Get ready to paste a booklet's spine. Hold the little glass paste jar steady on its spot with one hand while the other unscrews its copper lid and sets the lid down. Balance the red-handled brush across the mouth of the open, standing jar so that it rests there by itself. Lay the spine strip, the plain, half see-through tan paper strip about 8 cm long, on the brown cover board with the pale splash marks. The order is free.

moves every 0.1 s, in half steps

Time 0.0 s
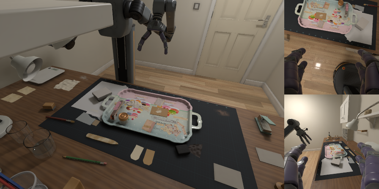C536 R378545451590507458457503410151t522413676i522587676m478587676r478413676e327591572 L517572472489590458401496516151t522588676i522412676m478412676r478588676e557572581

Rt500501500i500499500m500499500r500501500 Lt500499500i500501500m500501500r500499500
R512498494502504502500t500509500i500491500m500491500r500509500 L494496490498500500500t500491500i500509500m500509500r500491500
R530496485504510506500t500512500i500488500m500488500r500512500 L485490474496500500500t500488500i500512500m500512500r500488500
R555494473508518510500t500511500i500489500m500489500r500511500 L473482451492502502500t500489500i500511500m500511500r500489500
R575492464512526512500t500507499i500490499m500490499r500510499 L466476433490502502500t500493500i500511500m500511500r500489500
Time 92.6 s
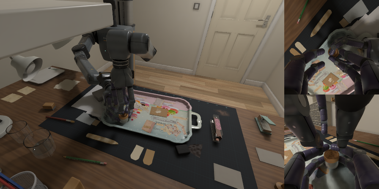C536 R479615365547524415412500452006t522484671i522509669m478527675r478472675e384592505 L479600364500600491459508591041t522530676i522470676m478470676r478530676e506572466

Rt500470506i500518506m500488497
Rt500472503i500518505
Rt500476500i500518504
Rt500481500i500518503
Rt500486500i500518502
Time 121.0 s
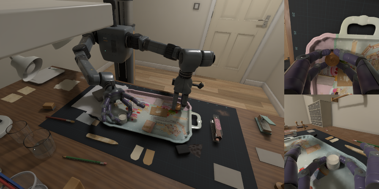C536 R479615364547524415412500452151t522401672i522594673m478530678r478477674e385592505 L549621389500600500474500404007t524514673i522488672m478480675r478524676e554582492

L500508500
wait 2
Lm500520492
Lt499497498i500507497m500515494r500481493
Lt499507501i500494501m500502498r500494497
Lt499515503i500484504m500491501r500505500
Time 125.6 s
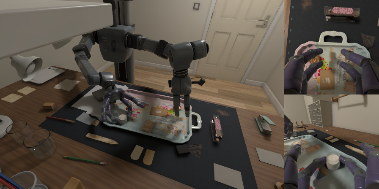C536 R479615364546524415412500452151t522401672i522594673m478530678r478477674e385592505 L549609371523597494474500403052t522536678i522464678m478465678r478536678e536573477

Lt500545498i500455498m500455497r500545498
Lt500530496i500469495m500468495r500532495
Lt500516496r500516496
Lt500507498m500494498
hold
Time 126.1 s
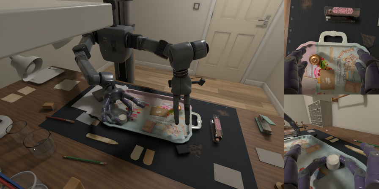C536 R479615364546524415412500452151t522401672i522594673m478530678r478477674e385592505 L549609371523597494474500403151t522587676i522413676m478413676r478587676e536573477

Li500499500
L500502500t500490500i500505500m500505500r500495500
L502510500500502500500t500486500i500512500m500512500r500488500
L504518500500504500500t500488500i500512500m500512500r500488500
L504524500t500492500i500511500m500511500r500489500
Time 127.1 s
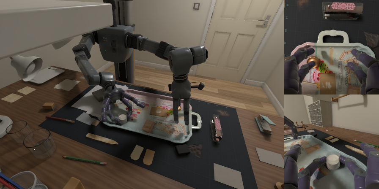C536 R479615364546524415412500452151t522401672i522594673m478530678r478477674e385592505 L550614371523597493472500404106t522566676i522441676m478440676r478560676e537576478

Lt500491500i500512500m500511500r500489500
R500504500 Lt500491499i500512495m500512498r500489498
R500510500 Lt500491499i500512489m500512492r500488492
R500514500 L500500500t500491500i500513481m500512486r500488486
R500516500 Lt500490499i500511485m500512483r500488483
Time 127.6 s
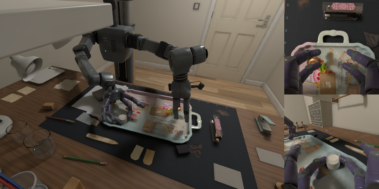C536 R479615364547523415412500452151t522401672i522594673m478530678r478477674e385592505 L550613371523597493472500404070t522552676i522463664m478460668r478540668e537576478

Lt500488491i500510492m500511488r500489488
R498518500 Lt500488486i500510498m500510494r500490494
Lt500488483i500513499m500509498r500491498
R500520500 Lt500490489i500511500m500513500r500487500
Lt500492495i500505500m500505500r500495500
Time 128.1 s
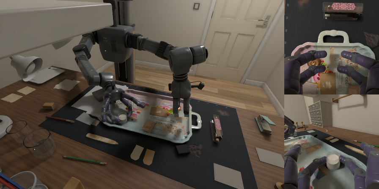C536 R479616364547523415412500452151t522401672i522594673m478530678r478477674e385593505 L550614371523597493472500404032t522532657i522480656m478477656r478523656e537576478

Lt500493499i500503500m500505500r500495500
Lt500493500m500503500r500497500
Lt500494500
Lt500494500
Lt500494500
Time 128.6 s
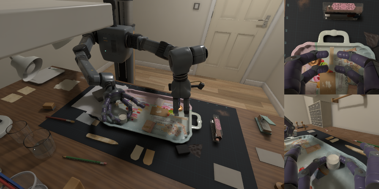C536 R479616364547523415412500452151t522401672i522594673m478530678r478477674e385593505 L550614371523597493472500404020t522522657i522483656m478483656r478518656e537576478

Lt500499499i500502499m500502499r500498499
Lt500499498i500504498m500504498r500496498
L500512498t500498500i500500501m500500499r500500499
L500522496i500499501m500499501
L502530496m500498501r500502501
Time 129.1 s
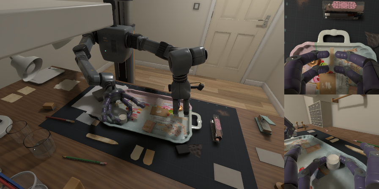C536 R479616364547523415412500452151t522401672i522594673m478530678r478477674e385593505 L550615371523597493472500404013t522517656i522484656m478484655r478516655e538577478

L502530498
L502530498
L500528496500502502500
L500530496
L500528498500500500500
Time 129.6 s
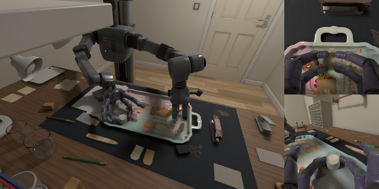C536 R479616364547523415412500452151t522401672i522594673m478530678r478477674e385593505 L550623371523597493471500404014t522517656i522484656m478483656r478517656e539580479

L500520498
hold
hold
hold
hold
L502504496
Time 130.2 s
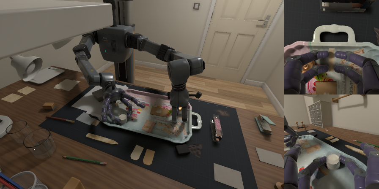C536 R479616364547523415412500452151t522401672i522594673m478530678r478477674e385593505 L550625371523597493471500404014t522517656i522484656m478483656r478517656e540581479

L502506496
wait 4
L500506498
L500508498
hold
hold
Lr500500501
L500508496
hold
Lm500500501
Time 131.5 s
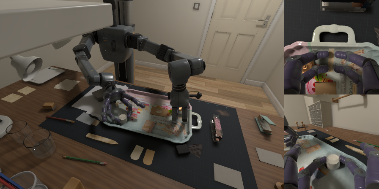C536 R479616364547523415412500452151t522401672i522594673m478530678r478477674e385593505 L550625370523597493471500404013t522517656i522484656m478484656r478516656e539581479

hold
hold
Lm500499502
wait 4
Lt500496500i500504500m500503501r500497501
Lt500495500i500505500m500505501r500495501
Lt500495500i500505500m500505500r500495500
Lt500496500i500505500m500505500r500495500
Lt500496500i500505500m500505500r500495500
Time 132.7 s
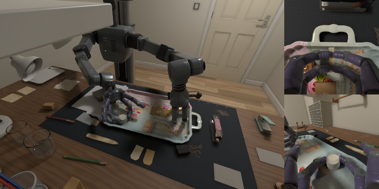C536 R479616364547523415412500452151t522401672i522594673m478530678r478477674e385593505 L550625370523597493471500404002t522511656i522489656m478489655r478511656e539581479

Lt500496500i500505500
L502510498t500496499i500505499m500505500r500495500
L502510498t500495499i500506499m500505500r500495500
Lt500495499i500506499m500505500r500495500
Lt500494499m500500499r500499500
L502510498t500497497i500505496m500504498r500496498
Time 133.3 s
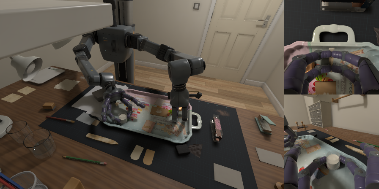C536 R479616364547523415412500452151t522401672i522594673m478530678r478477674e385593505 L550625370522597493471499404000t522507658i522492659m478491656r478508656e539581479

Lt500493494i500511492m500510494r500490494
L502508498t500490492i500516489m500515492r500485492
Lt500489492i500517489m500516491r500484491
Lt500490493
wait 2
L502502498
hold
L500500496t500491494i500515491m500514492r500486492
L498498498t500494496i500511494m500510495r500490495
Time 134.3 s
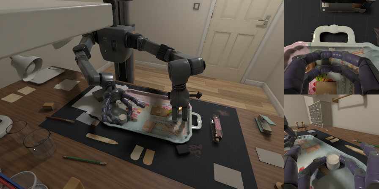C536 R479616364547523415412500452151t522401672i522594673m478530678r478477674e385593505 L550625370523597493471500404000t522506657i522493657m478492657r478508657e539580479

L496498500i500509495m500508495r500492495
L494502500i500510495m500509495r500491495
L492504500t500493496i500511494m500511494r500490494
L490502500t500492495i500513493m500512493r500488493
L488502500t500491494i500514491m500513491r500487491
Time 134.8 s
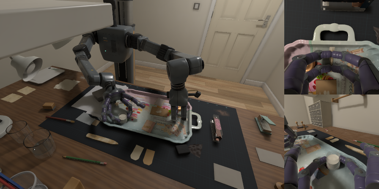C536 R479616364547523415412500452151t522401672i522594673m478530678r478477674e385593505 L549624371523597493471500404000t522507657i522493657m478492657r478508657e540580480

L486502500t500490493i500515490m500514490r500485490
L482500502i500517490m500516490r500484490
L482498502
L490498502r500484490
L492496502
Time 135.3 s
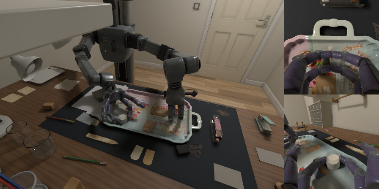C536 R479616364547523415412500452151t522401672i522594673m478530678r478477674e385593505 L546624372523597493471500404000t522507657i522493657m478492657r478508657e540581480

L490492502
R498518498 L488488500
L490482500
L492482500
L496490500
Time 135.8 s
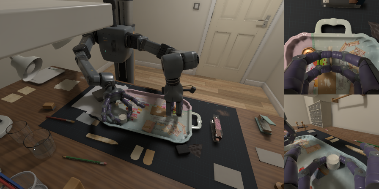C536 R479616364547523415412500452151t522401672i522594673m478530678r478477674e385593505 L543619372523597493471500404000t522507657i522493657m478492657r478508657e540580480

hold
hold
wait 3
R498516498t500519504i500486503m500494498r500497502 L480502507
R498514498t500523504i500482503 L460502517
Rt500520502i500484502 L445502525502502500500
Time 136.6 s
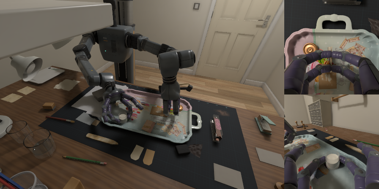C536 R479616364547524415412500452151t522413676i522586675m478529678r478475676e385593505 L540619374523597493471500404000t522507657i522493657m478492657r478508657e542580481

Rt500517500i500487501m500496499 L437500530502502500500
R500496502t500520500i500488500m500497499 L445498527
Rt500520500i500489500m500498499 L459504519
Rt500516499i500489499 L474510511
Rt500512500i500488500 L482512508
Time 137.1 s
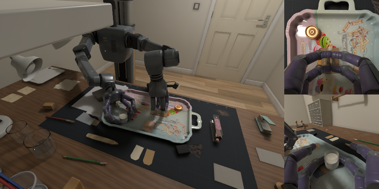C536 R479617364546524415412500452096t522448676i522563676m478528676r478472677e385593505 L526620380523597493470500405000t522507657i522493657m478492657r478508657e544582482

Rt500512500i500488500 L488514506
Rt500512500i500487500 L490516504
Rt500505499i500488500m500499499 L492516502
Rt500505499i500488500 L494516502
Rt500503500i500488500 L496510502
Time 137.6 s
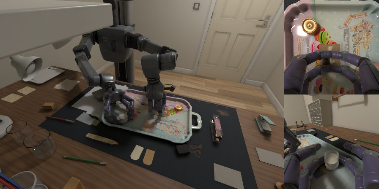C536 R479617364546524415412500452064t522461675i522544676m478528676r478472677e385593505 L523624381523597493470500405000t522507657i522493657m478492657r478508657e544584483

Rm500509500r500491499
Rm500510500r500489499 Li500516489
Rm500508500r500491499
Rm500502500r500498500
Rm500499500
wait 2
Rm500499500 Li500515490m500514490r500485490
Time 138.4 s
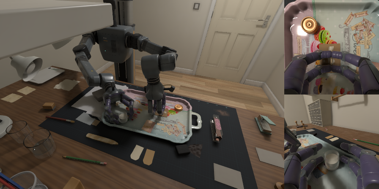C536 R479617364546524415412500452053t522464676i522536676m478536676r478464676e385593505 L523625381523597493470500405000t522507657i522493657m478492657r478508657e544584483

Lt501497496i500507494m500507494r500493494
Lt501507499i500495498m500496498r500504498
Lt500511499i500489499m500491499r500510499
Lt500509501m500490501r500511501
Lt500505500m500493501r500507501
Lt500501500
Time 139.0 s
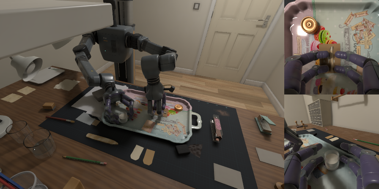C536 R479617364547524415412500452053t522464676i522536676m478536676r478464676e385593505 L523625381523597493470500405015t522517656i522483656m478483656r478518656e544584483

hold
hold
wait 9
L498496502
L498496504
hold
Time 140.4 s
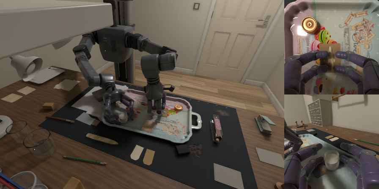C536 R479617364547524415412500452053t522464676i522536676m478536676r478464676e385593505 L523624381523597493470500405016t522518656i522482656m478482656r478518656e544584483

hold
hold
R494484512 L500488500
R487466524 L500478500
R477456541 L498474502
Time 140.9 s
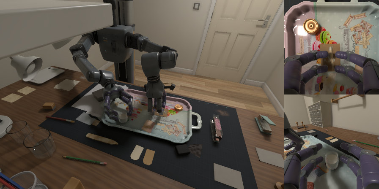C536 R478614366546524415412500452053t522464676i522536676m478536676r478464676e380591505 L523622381523597493470500405016t522518656i522482656m478482656r478518656e544583483

R471456555 L498476502
R464448561 L500478500
R462440565 L500478500
R454442567504502502500 L498482500
R440456566508506504500
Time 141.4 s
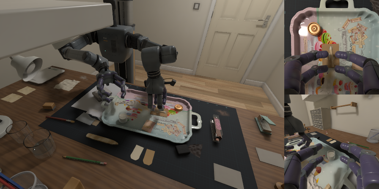C536 R468600383546524414412500453053t522464676i522536676m478536676r478464676e356590508 L523616381523597493470500405016t522518656i522482656m478482656r478518656e543581482

R426472562512508504500 L500498500
R420486560514510504500
R418490558514510504500
R418492558514512504500
R416492558514512504500
